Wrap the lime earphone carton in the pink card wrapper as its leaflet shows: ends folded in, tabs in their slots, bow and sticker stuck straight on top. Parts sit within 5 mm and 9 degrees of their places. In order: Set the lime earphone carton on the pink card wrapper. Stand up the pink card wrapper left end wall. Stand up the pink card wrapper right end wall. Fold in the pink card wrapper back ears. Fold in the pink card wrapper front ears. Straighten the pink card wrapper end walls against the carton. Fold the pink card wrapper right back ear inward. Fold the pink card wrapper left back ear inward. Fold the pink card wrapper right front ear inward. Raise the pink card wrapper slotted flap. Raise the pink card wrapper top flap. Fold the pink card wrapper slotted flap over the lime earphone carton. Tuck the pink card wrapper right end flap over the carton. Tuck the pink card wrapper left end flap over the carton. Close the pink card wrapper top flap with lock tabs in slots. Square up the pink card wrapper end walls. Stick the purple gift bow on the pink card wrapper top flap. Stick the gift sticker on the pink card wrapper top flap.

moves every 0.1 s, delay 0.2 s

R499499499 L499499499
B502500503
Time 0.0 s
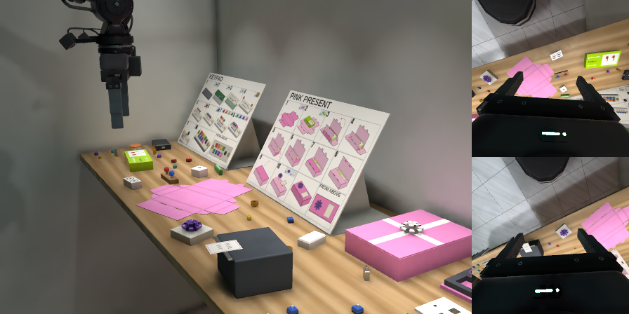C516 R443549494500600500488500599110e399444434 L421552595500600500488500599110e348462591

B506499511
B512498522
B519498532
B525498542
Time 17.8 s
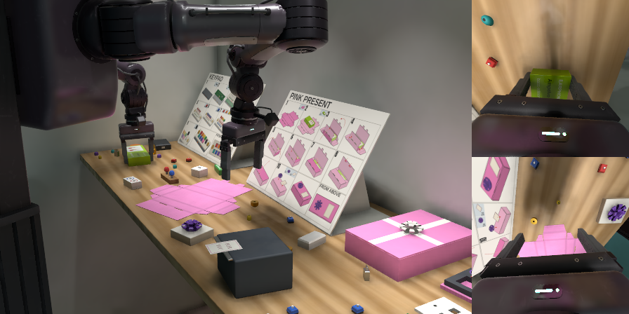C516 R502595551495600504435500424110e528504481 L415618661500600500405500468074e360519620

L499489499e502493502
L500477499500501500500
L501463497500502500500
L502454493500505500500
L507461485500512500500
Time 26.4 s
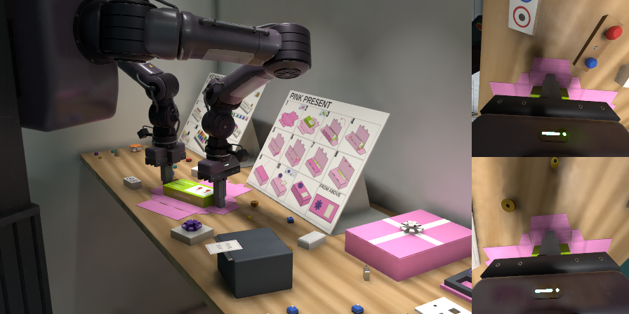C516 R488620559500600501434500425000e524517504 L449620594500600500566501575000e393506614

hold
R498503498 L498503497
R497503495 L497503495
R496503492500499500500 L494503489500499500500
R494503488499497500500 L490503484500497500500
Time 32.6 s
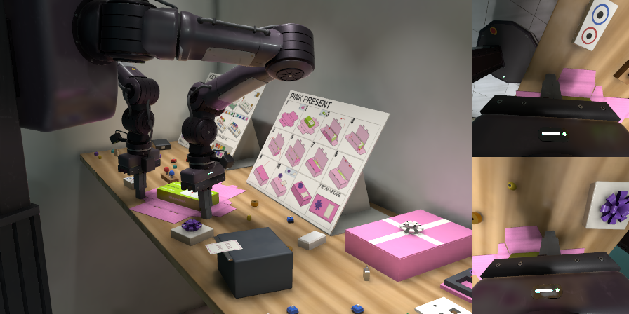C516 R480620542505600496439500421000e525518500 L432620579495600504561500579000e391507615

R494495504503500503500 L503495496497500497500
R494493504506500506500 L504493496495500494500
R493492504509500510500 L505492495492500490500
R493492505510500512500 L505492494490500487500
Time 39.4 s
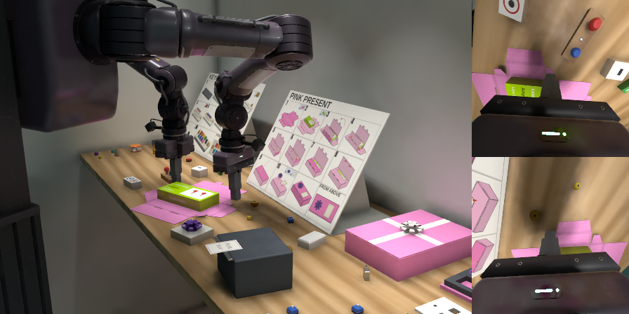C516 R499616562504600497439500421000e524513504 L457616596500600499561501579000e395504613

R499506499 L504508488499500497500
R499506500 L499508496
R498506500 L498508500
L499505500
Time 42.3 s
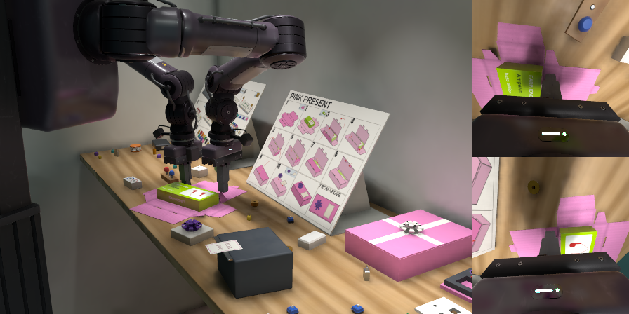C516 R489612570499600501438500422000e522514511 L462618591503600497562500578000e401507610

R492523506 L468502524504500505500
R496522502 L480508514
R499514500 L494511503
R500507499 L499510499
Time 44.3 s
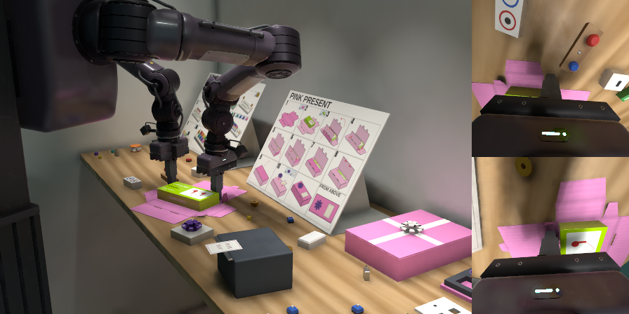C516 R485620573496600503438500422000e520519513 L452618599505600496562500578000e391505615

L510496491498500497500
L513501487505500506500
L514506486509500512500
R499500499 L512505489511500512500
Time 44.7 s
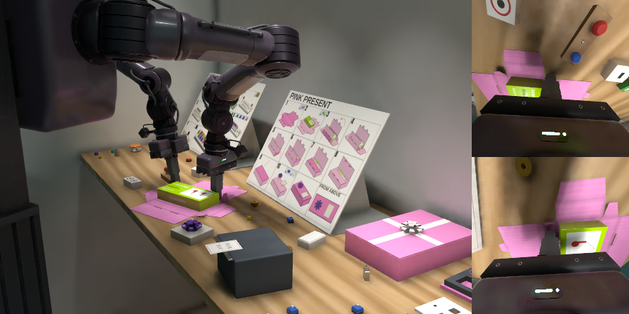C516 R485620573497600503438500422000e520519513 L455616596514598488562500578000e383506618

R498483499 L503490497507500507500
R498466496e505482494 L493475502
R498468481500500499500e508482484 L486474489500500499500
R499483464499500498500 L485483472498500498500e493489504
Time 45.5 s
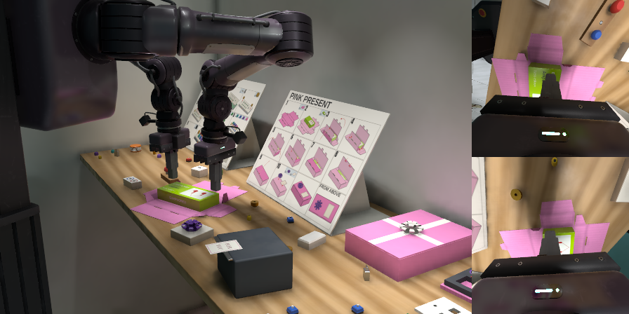C516 R485609559499600502437501422000e525512503 L454608583503600498562500578000e395500613

R489512466498500497500 L482503475
R483516466498500498500 L480507474
R487515478 L487519483e505514498
R494512492 L495529495e506516497
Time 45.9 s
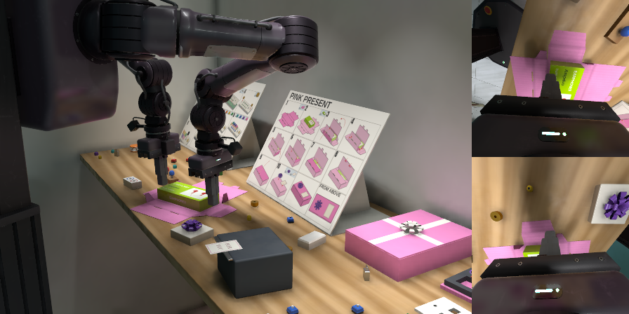C516 R482615542504600498438500422000e526515496 L447610570504600497562500578000e395504613

R498509500e498503506 L499524500
R499506501 L499512501
R499505500500500499500 L498506500
R498504499 L498505499
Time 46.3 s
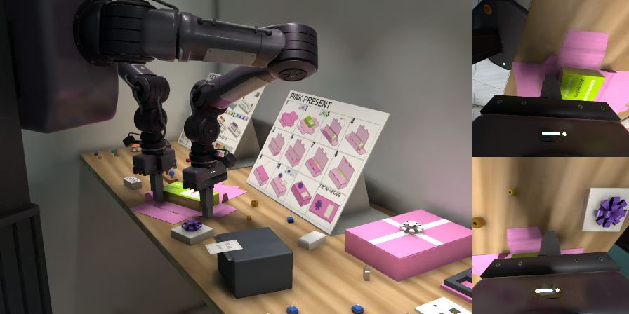C516 R481619540504600497438500422000e526517496 L446619569504600497562500578000e397509612

R499502500 L499503499
R499502500
L499503499499500500500
hold
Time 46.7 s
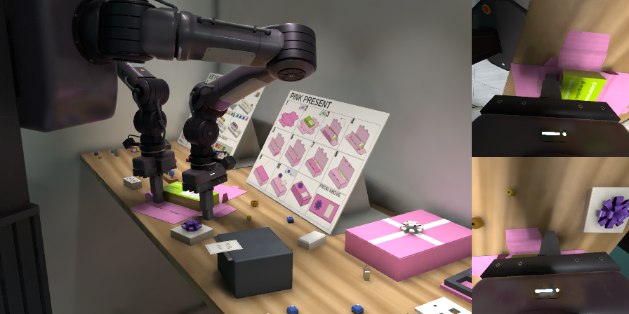C516 R481620540504600497438501422000e526518497 L446620569504600497562500578000e397509612

hold
R496502502
R494501504
R493501505
R494500505
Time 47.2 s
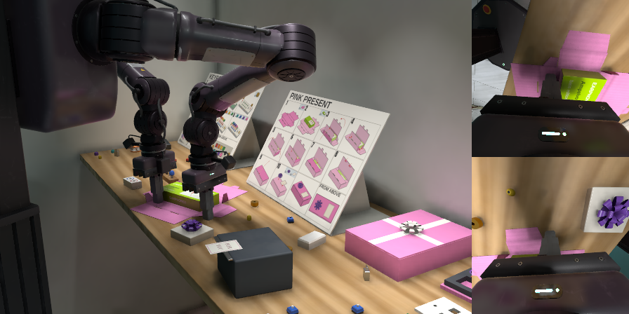C516 R481620540505600497438501422000e526518497 L446620569503600497562500578000e397510612

R495499504
R495497504501500501500
R495495504503500503500
R494494504505500506500
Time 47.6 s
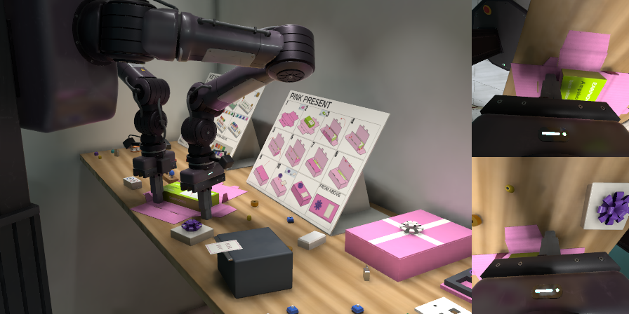C516 R480620541505600496438500422000e525518499 L446620569503600497562500578000e397510612

R493493504508500509500
R493493505510500512500
R494494505511500512500
R493494506510500511500
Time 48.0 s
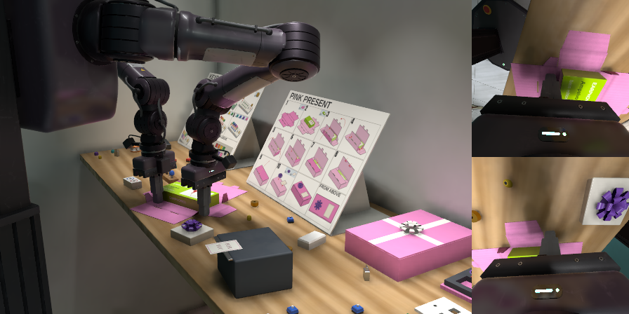C516 R478618542495600504438500422000e527517492 L446620569503600497562500578000e397509612

R489497509502500503500
R485501512494500494500
R485505513490500489500e494507565
R488505510490500487500e489504565 L499501500
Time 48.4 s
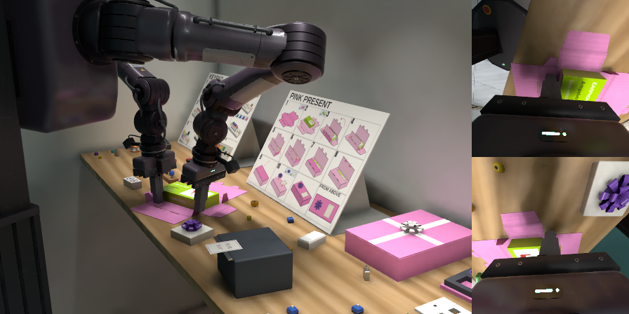C516 R474616545485598511438500422000e527517482 L446620569503600497562500578000e397510612

R497490502494500491500 L500489499
R504476496 L498476501
R498482502502500502500 L486478508502501502500
R488496511503500504500 L472490518504501504500
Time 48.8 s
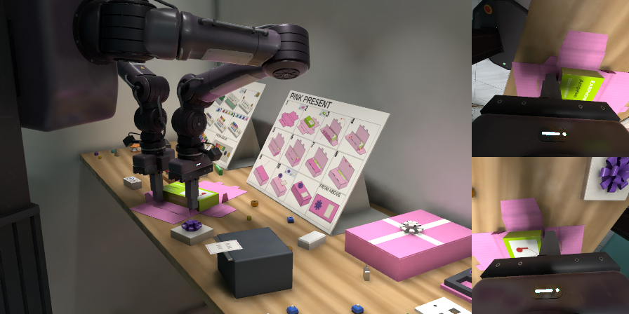C516 R471615548500600500437500422000e524518505 L446617569504600496562501578000e397509612

R489513512502500503500 L469501523
R493524507 L473507523e476498511
R496521502 L485512513499500499500e484503507
R499513499 L496513502498500498500e493506503
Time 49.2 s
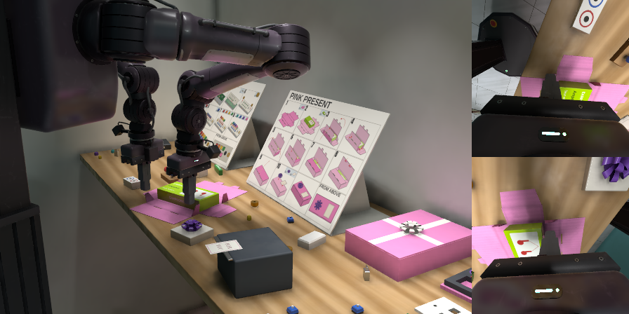C516 R468616551495600503437500422000e524518505 L435614576500600500563500578000e389504616

R500507499 L500509497e498507501
Le500505501
hold
L499500500499500499500
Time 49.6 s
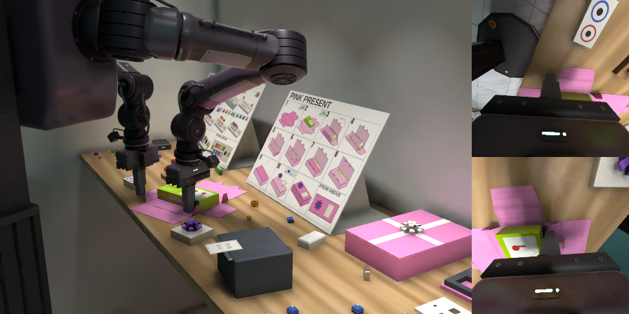C516 R468620552496600504437500422000e523521506 L433618578502600498563500578000e384506617

hold
L499500500500500500500
L501500499500500500500
L504499496496500496500
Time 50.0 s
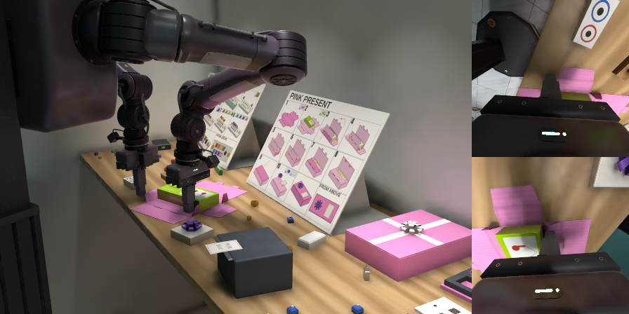C516 R468620552496600503438500422000e523521506 L433618578503600497563500578000e383506618

L507499494493500492500
L508496494491500490500
L509494492492500490500
L511496490499500498500e509499498
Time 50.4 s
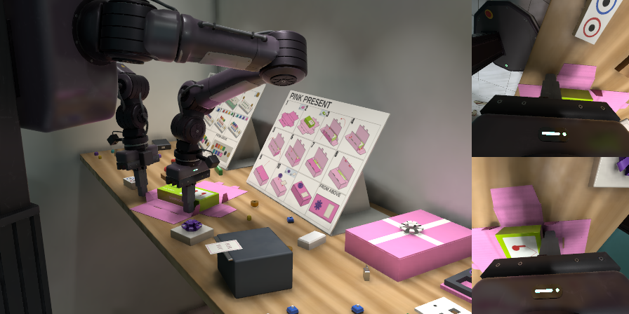C516 R468620552496600504438500422000e523521506 L435618577511599491563501578000e379507619

L513500488506500507500e542496488
L515504487510500511500
L512505489511500512500
L502491497507500508500
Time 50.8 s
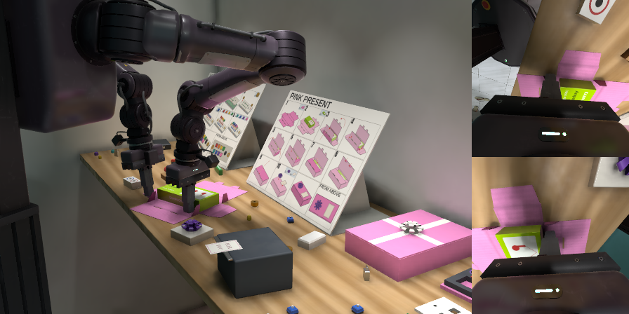C516 R468620552496600503438500422000e523521506 L440617573509599492563500578000e383507618

R499502499 L496475505501500501500
R499496499 L509475514495500494500
R497488498500501499500 L525484520491500490500
R489487495499501498500 L527492519491500490500
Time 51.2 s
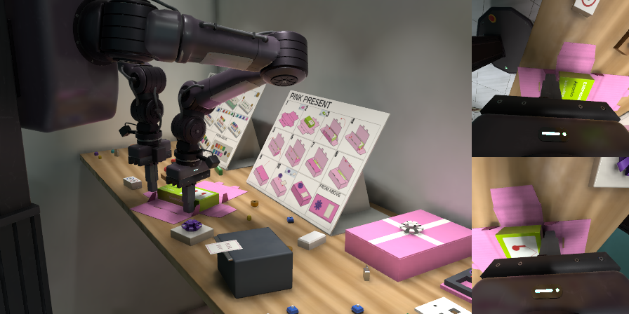C516 R468620552496600504438500422000e523521506 L442612573502600498563500578000e394504613

R480492491498500498500e494499518 L519498514493500491500
R475495489498500498500e492499523 L515500512494500492500
R474495488498500498500e490497526 L514500511494500493500e490504505
R472498489497500499500e488496529 L516501504493500491500e490506504
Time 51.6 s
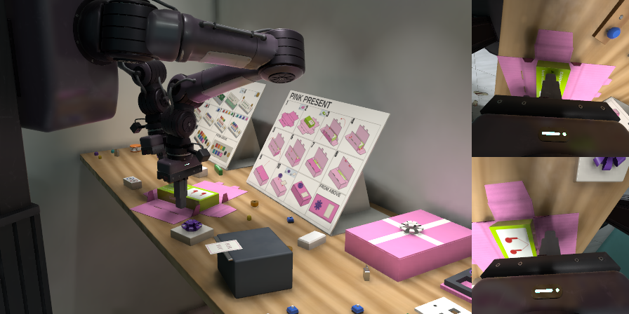C516 R462616549498600502437500422000e522520509 L453609581516598486563500578000e384504618

R471501489497500501500e487501525 L517501497491500490500
R470502490497500502500 L516501494491500490500
R471502490498500502500 L515500493492500490500
R481507494499500501500 L509502496495500494500
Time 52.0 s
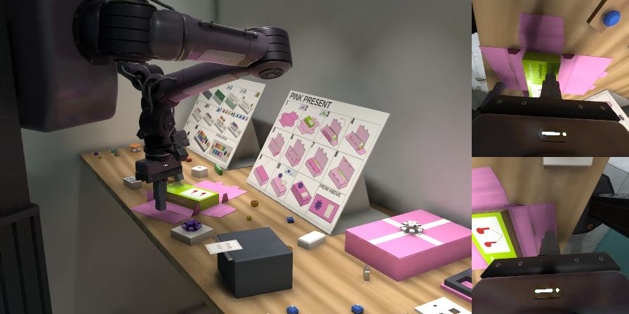C516 R450616544498600498437497423000e516520521 L460610582529592475563501578000e378507619

R491512498 L503505498
R497511500 L500507498
R499508500 L500507499
R500504500 L499504499
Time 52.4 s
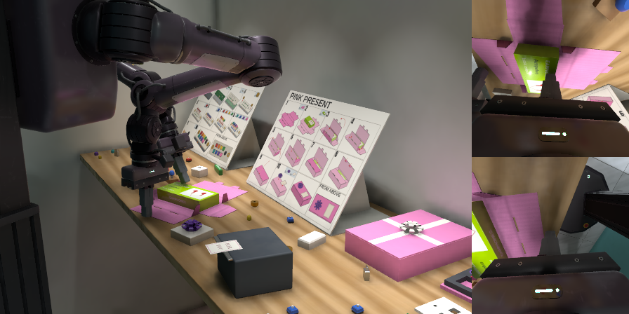C516 R443619542497600496437495423000e511524526 L464611581536588470563501578000e376511620

L499504499
hold
hold
R503501503
R506500505
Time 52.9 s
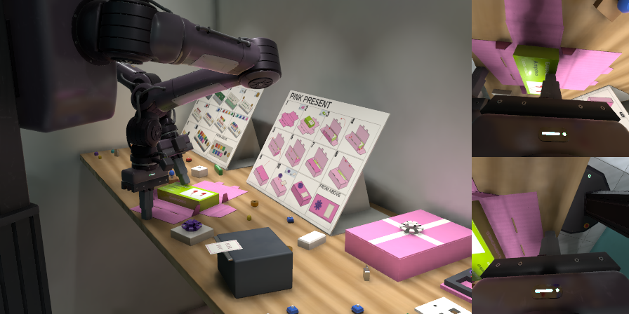C516 R443621542497600496437495423000e511525526 L464612581536588470563500578000e376512619

R506499506
R503497502
R502495502502500499500 L499504499500500500500
R501493503504500497500
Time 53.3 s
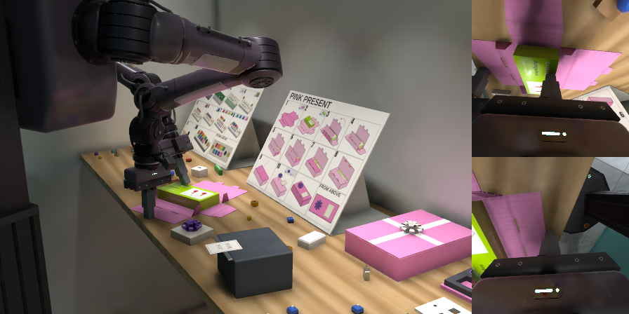C516 R444620543497600496437495423000e512525525 L464612582536588470563500578000e376512619

R502490504507500495500 L498504498
R503488504509500493500e493485514
R504487505510500490500
R506486507512500489500
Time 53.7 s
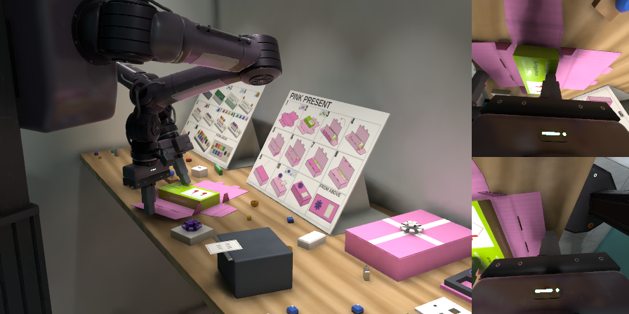C516 R445617544501600503437503422000e511524526 L464612582537588470563500578000e376512619

R507488509515500490500
R509490512517499491500
R511490514518498493500
R512488514517497496500
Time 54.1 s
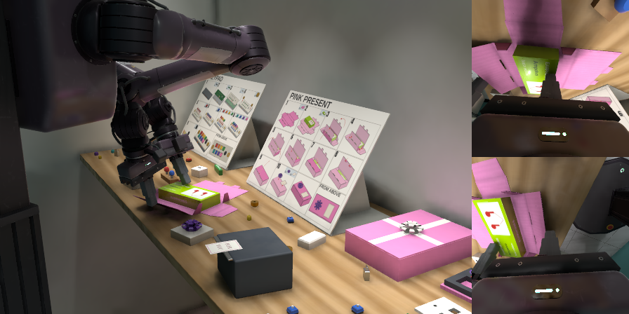C516 R447612546515596522439526425000e505519535 L464612582537588471563499578000e376512619

R515485516511497502500e528482473
R518482519504497508500e546470446
R520483522498498510500e539468444
R519488523493499509500
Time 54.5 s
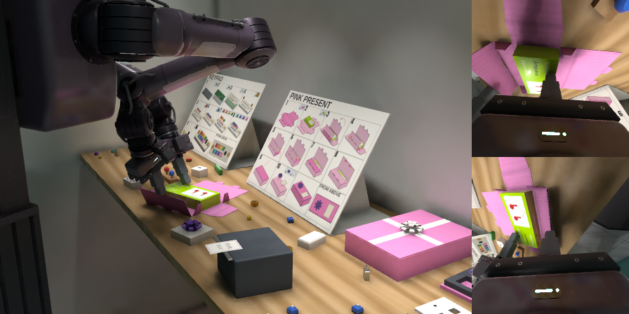C516 R452606553514591540442540429000e508515533 L464612582538588470563499578000e376512619

R519494524490499509500
R519501524489500509500
R517507520490500509500
R513512515490500509500
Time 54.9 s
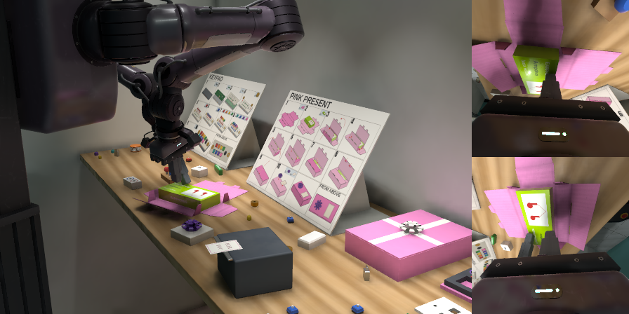C516 R461603564501596529439523425000e521505515 L464612582537588470563499578000e376512620

R509512510491500509500
R504509504492500507500
R495494494495500504500
R488478486e501488497
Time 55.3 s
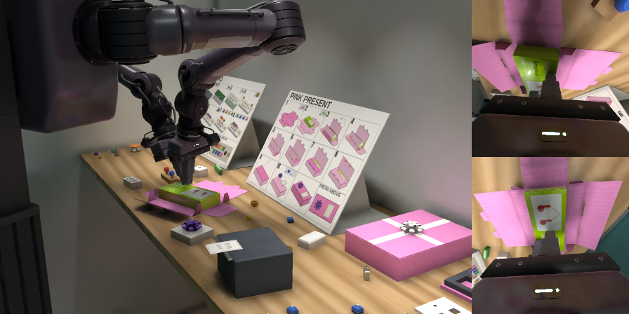C516 R466608570488598514437504422000e521506513 L464612582537588470563500578000e376512620

R489470487e502483494
R496471494e501484495
R509480509501500499500
R521491525
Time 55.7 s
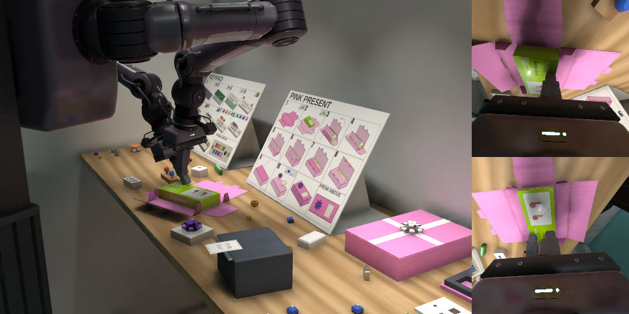C516 R463598566486598511437500422000e522502512 L464612582537588471563499578000e376512619

R527503534500500497500 L497500496
R529510536499500495500 L495495493500500501500
R523511530499500496500e490501522 L487495490502500499500
R515509523499500496500 L478497487504500496500
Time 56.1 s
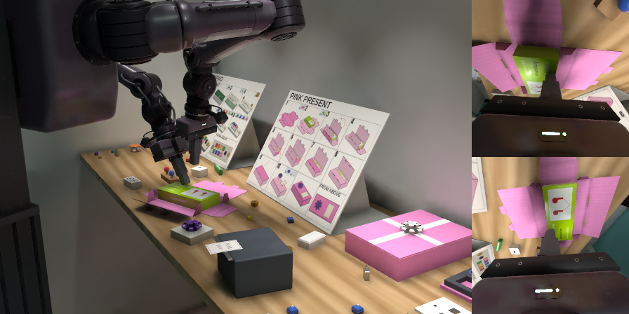C516 R472596578490599512437503422000e521500514 L464611581536588470563500578000e376512620

R511508521499500496500 L473498485505500495500
R511510522499501496500 L474499486505500496500e483498503
R515515530499501495500 L484505490503500498500
R519521538498500494500 L494509495501500499500
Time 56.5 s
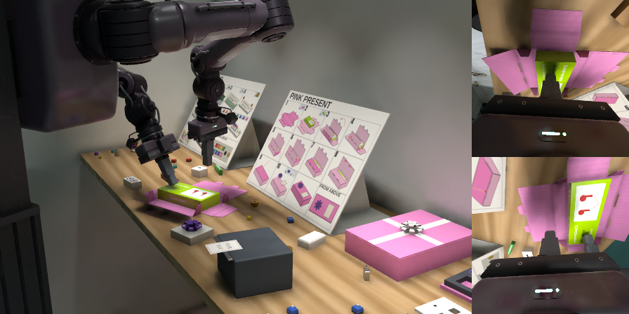C516 R479601589495599510437504422000e516501523 L455610575541588476563492578000e369512621

R520524540498500494500 L499508498
R517526536499501495500
R512527525499500498500
R508526513498500501500
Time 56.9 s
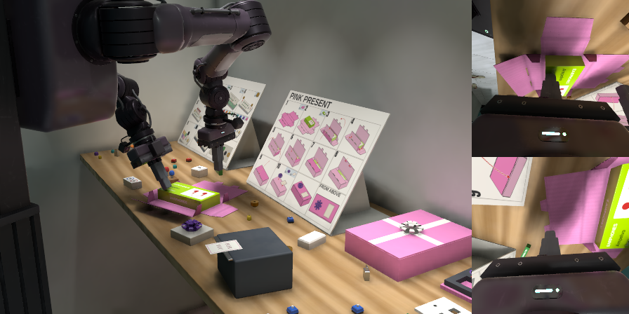C516 R486610606503600507437507422000e505506536 L452612573543587477562490577000e366512621

R504519505
R500510500
R499504498
R500501498
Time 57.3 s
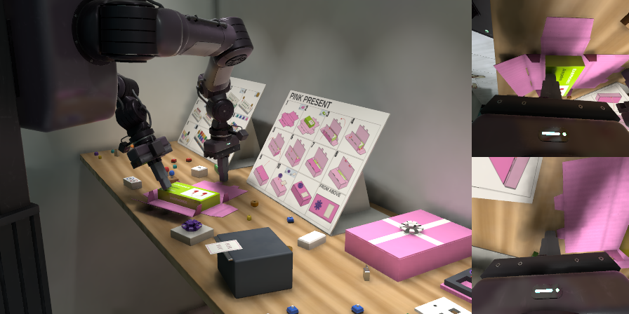C516 R488620612503600504437505423000e495515544 L452612573543587477562490577000e366512621

hold
hold
R497501497500499500500
R494501496500497500500e498497502
R493501495
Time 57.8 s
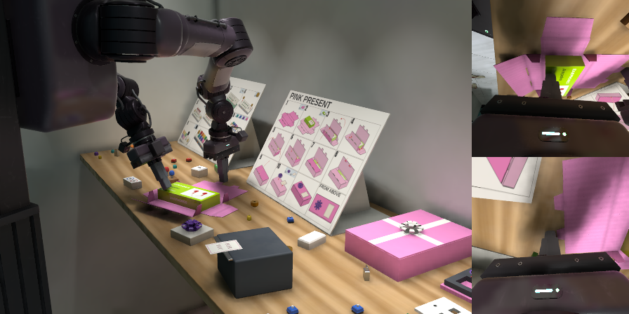C516 R488620612504600505437506422000e495515544 L452612573543587477562490577000e366512621

R494500495
R496499496
R496497496
R496495496498500502500
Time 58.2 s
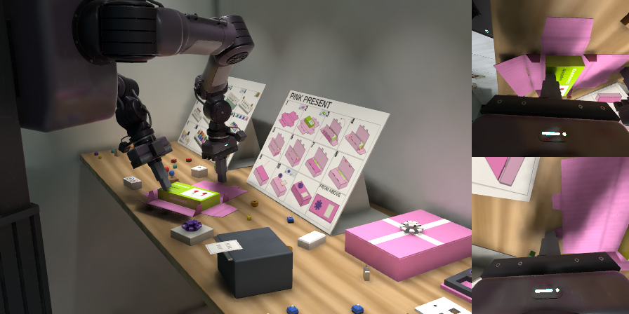C516 R487620611504600505439507421000e496514544 L452612573543587477562490577000e366512621

R496495496
R496496496496500503500
R495496495495500505500
R495496494495500505500
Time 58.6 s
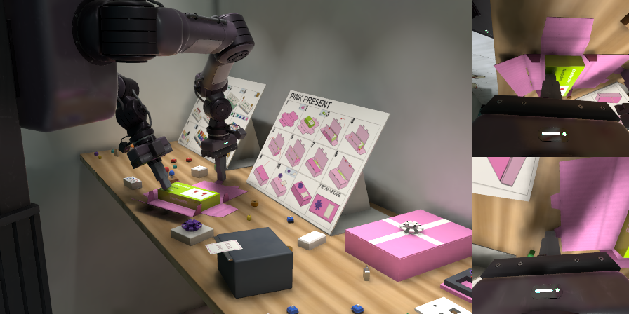C516 R487618611502600502439503421000e495513544 L452612573543587477562490577000e366512621

R494497494496500504500
R494499492500500500500
R493500491503500497500
R493500489503500498500
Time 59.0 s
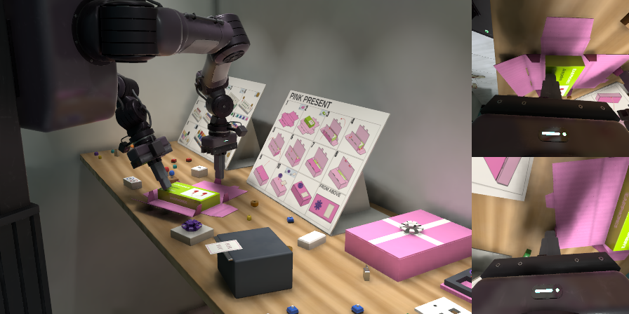C516 R485617609498600497439496421000e493513545 L452612573543587477562490577000e366512621

R494499489
R508492495502500498500
R525487501504500497500
R538495497503500498500
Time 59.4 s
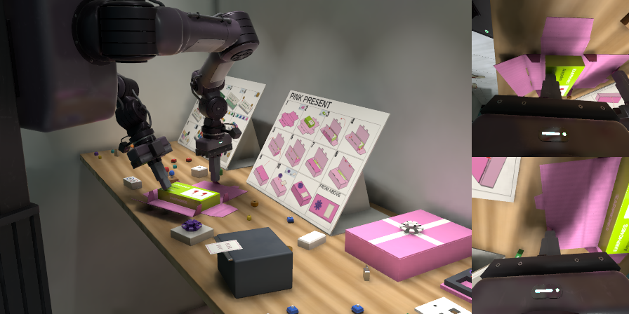C516 R484616605501600502439502421000e500511541 L452612573543587477562490577000e366512621

R541508490
R527513491
R511511494
R502509497
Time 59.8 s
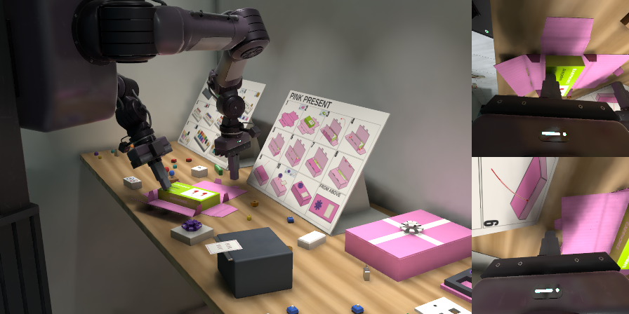C516 R498617604503600504439505421000e504510537 L452612573543587477562490577000e366512621

R500507498
R497503496
R496501494
R496500494
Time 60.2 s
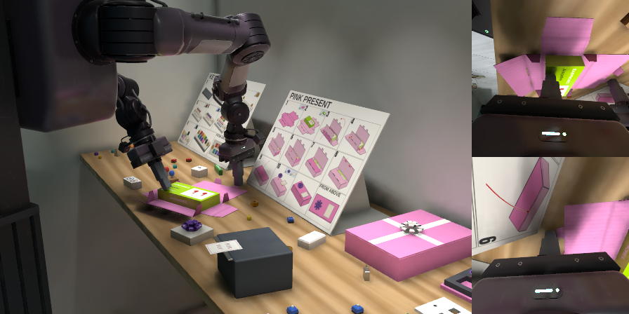C516 R499620603503600504439505421000e505513536 L452612573543587477562490577000e366512621

R496500495
R496499496
R496497496
R496495496499500501500
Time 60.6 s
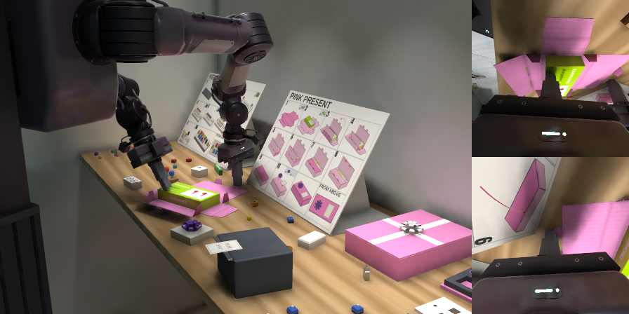C516 R499620602504600505439506421000e506512535 L452612573543588477563490577000e366512621

R495495496498500502500
R495495496496500504500
R495496496495500505500
R494497495495500505500
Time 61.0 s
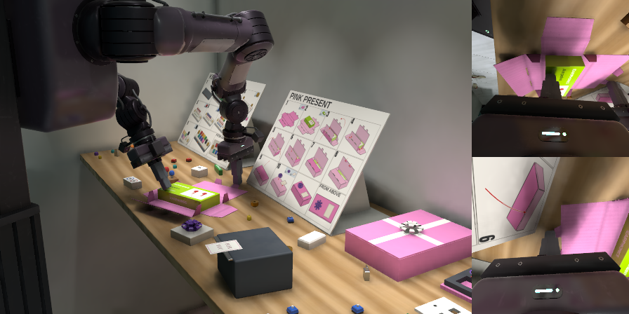C516 R499618601503600503439504421000e506511535 L452612573543588477563490577000e366512621

R493498494496500504500e494499506
R493499492500500500500
R494499492503500497500
R493500490
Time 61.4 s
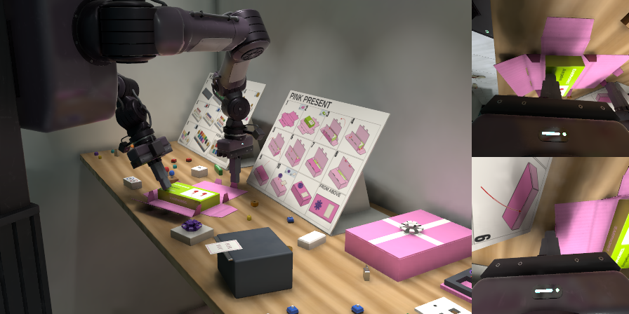C516 R496617600498600497439496421000e504511537 L452612573543587477563490577000e366512621

R493499491501500500500
R498492504503500498500
R503487519504500497500
R499493525503500498500
